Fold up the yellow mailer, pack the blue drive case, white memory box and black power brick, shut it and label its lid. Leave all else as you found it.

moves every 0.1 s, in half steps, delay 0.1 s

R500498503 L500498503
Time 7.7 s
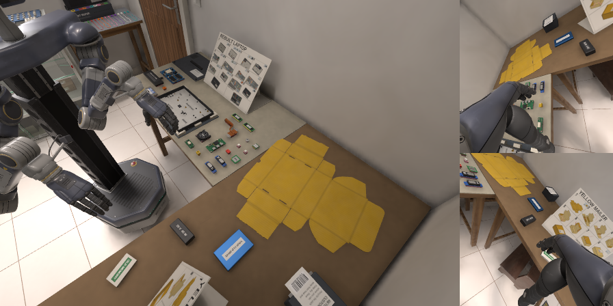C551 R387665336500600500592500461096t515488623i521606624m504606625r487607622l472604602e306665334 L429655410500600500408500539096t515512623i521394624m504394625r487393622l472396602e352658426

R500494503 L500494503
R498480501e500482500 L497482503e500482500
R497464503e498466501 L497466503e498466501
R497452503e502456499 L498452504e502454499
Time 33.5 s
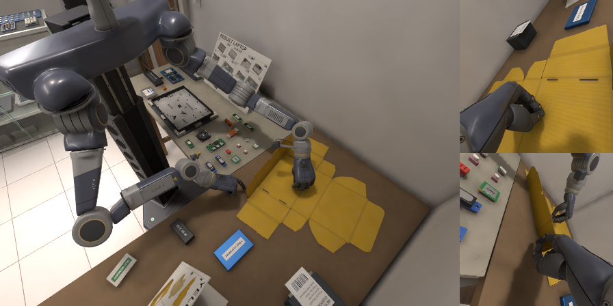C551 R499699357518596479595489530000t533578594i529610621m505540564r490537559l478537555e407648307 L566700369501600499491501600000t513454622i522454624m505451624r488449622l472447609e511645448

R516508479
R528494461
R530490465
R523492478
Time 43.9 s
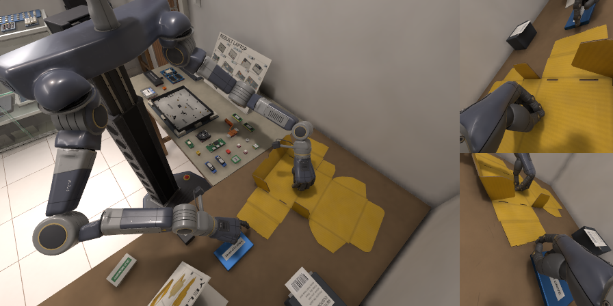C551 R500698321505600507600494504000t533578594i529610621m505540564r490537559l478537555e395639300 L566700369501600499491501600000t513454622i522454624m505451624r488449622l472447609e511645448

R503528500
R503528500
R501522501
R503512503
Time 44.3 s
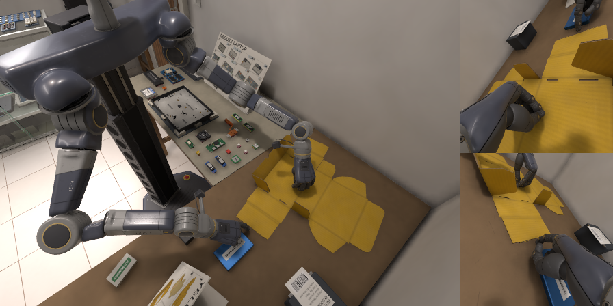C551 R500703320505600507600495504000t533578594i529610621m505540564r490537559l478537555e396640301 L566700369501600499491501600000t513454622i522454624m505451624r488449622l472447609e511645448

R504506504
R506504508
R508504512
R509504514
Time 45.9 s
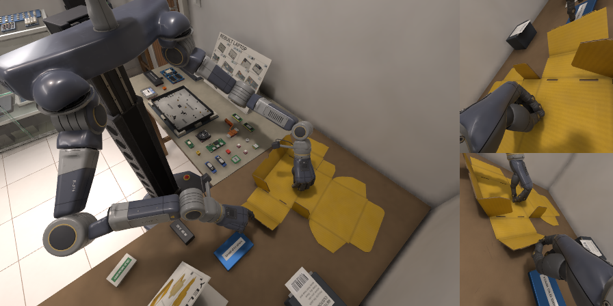C551 R507688328507600506600493502000t533578594i525602624m505540564r490537559l478537555e402638300 L566700369501600499491501600000t513454622i522454624m505451624r488449622l472447609e512645448

R541502559i510514494e558502507
R536514547e554504509
R528514534i503503498e543504509 L493528505503500503500
R515504516i501500500e523500505
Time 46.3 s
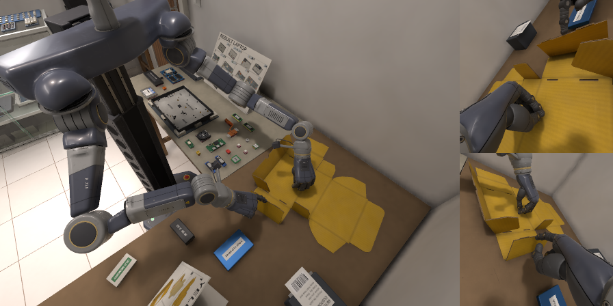C551 R514687339506600507600493504000t533578594i536618617m505540564r490537559l478537555e413639301 L566700369501600499491501600000t513454622i522454624m505451624r488449622l472447609e511645448

R499494499i500498501e503494497
R484478479i498497502e481486488
R470472462i497496502e462482482
R455490440i497497501e438486484
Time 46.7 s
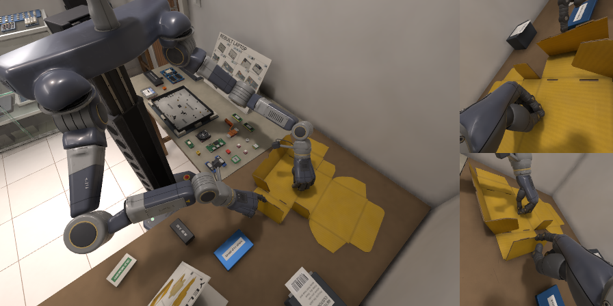C551 R513684337506600507600494504000t533578594i535616619m505540564r490537559l478537555e413638301 L566700369501600499491501600000t513454622i522454624m505451624r488449622l472447609e511645449

R446520429i495495502e425494491
R453552438i496496502e435508503
R471574460i497497502e458522513
R498562496e494524516
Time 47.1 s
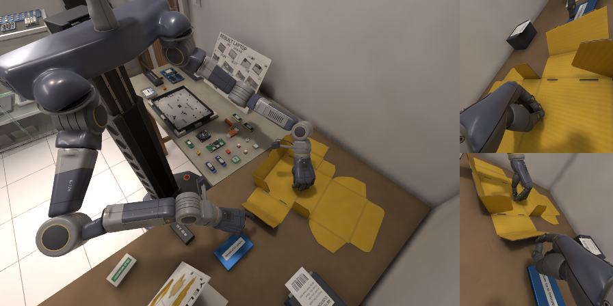C551 R502693323506600507600494504000t533578594i529611621m505540564r490537559l478537555e398639300 L566700369501600499491501600000t513454622i522455624m505451624r488449622l472447609e511645449

R520540526e522522515
R530526541e536522514
R531520540e536520514
R530518535e533516514
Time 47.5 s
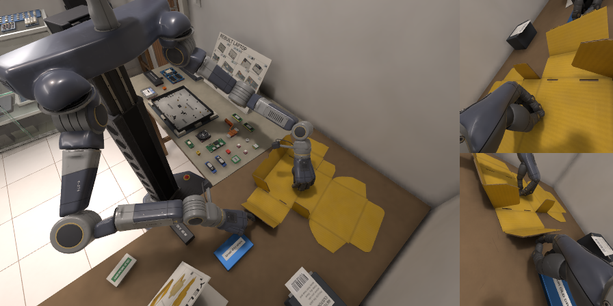C551 R507700330505600507600495504000t533578594i529610622m505540564r490537559l478537555e404643303 L566700369501600499491501600000t513454622i522454624m505451624r488449622l472447609e511645449

R527514533e530514514
R523508529e525512512
R518504522e520508508
R512496514i500501499e511502502
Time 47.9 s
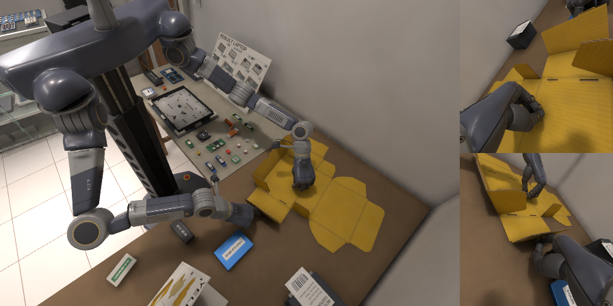C551 R512702335505600507600495504000t533578594i529610622m505540564r490537559l478537555e409645305 L566700369501600499491501600000t513454622i522455624m505451624r488449622l472447609e511645449

R505488507e504498498
R503480506e504494496
R505476507e505492494
R508472510i502503499e510490492
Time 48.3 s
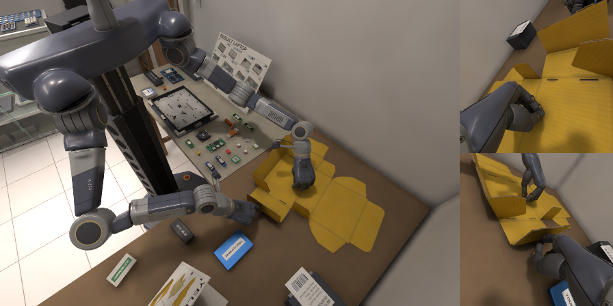C551 R512699337505600507600495503000t533578594i527608622m505540564r490537559l478537555e410645305 L566700369501600499491501600000t513454622i522455624m505451624r488449622l472447609e511645449

R510466512e514488494
R515462519i503504498e520488496
R518464525i504505498e527488497
R524466533e535490500
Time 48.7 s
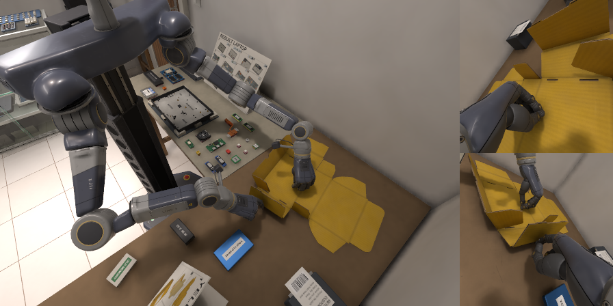C551 R515691340505600507600494503000t533578594i527606622m505540564r490537559l478537555e415642304 L566700369501600499491501600000t513454622i522455624m505451624r488449622l472447609e511645449

R529472540e543490504
R532480542i504506498e547492508
R533486541e547494511
R531490540e544494514
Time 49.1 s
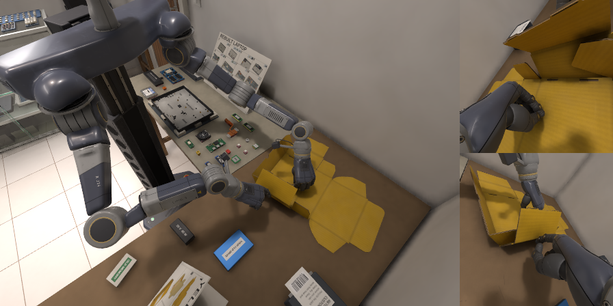C551 R522686348505600507600495503000t533578594i530612621m505540564r490537559l478537555e424641306 L566700369501600499491501600000t513454622i522455624m505451624r488449622l472447609e511645449

R528494534e539494514
R516490521
R503478503
R489448485i501502499
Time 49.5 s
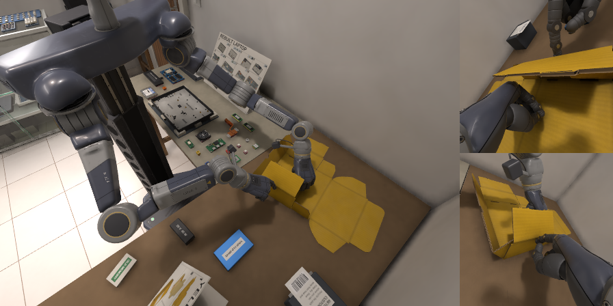C551 R525684353505600507600495503000t533578594i530611621m505540564r490537559l478537555e429640307 L566700369501600499491501600000t513454622i522455624m505451624r488449622l472447609e511645449

R479420473
R475404474i499500500e487456467
R477406481i499498500e494454471
R485442492i498497501e499470483
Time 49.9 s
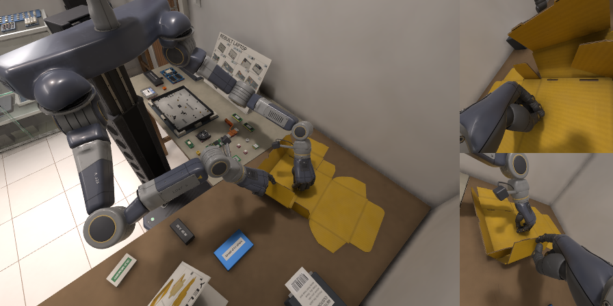C551 R521666348506600507600494504000t533578594i530613620m505540564r490537559l478537555e427634302 L566700369501600499491501600000t513454622i522455624m505451624r488449622l472447609e511645449

hold
R501500499
R501502499
R507502504 L496522507
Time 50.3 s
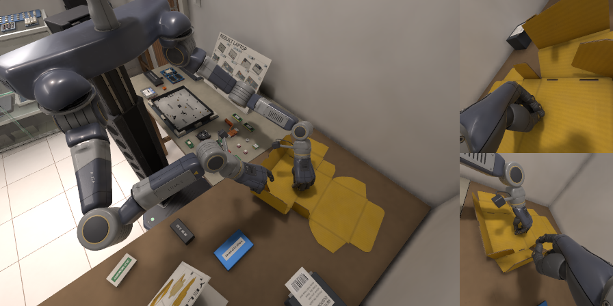C551 R519661347505600507600494504000t533578594i529610621m505540564r490537559l478537555e427630300 L566700369501600499491501600000t513454622i522455624m505451624r488449622l472447609e511645449

R534504525 L504492520
R563506547499498501500 L513456536
R571510559496490507500 L520424543
R565514562493484510500e587470544 L521416549
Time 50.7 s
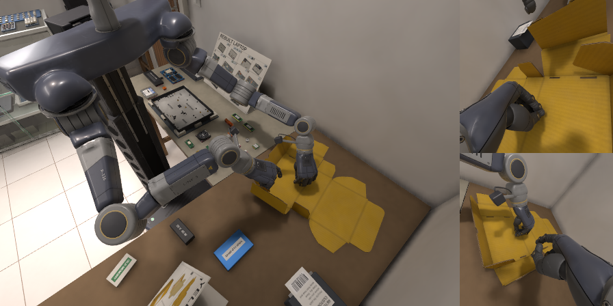C551 R529662354503600506600496505000t533578594i529610621m505540564r490537559l478537555e435629303 L569694373500600500491500600000t513452622i523453624m505450625r488449622l472447609e512645451

R562518562493482510500e584470553 L520424559
R562524560493482510500e579476564 L520438567
R563528555492482512500e575478575 L522450574
R562532554493482510500e570484583 L522460580
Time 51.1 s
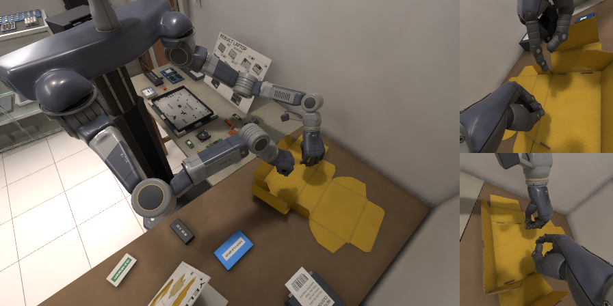C551 R545668368492600500597508521000t533578594i529610621m505540564r490537559l478537555e458621320 L574677389500600500491500600000t513452622i523453624m505450625r488449622l472447609e515640462

R555548550495484509500e553498584 L522464583t504485493i497509496m500506497
R540566539496488507500e537508578 L518468584t502493497i498504499m499503499
R521582522e517524556 L498494585498504493500t501502500i499500500m499501500
R507590507e503534538 L480518587494508486500t501504500i501500500m499500500
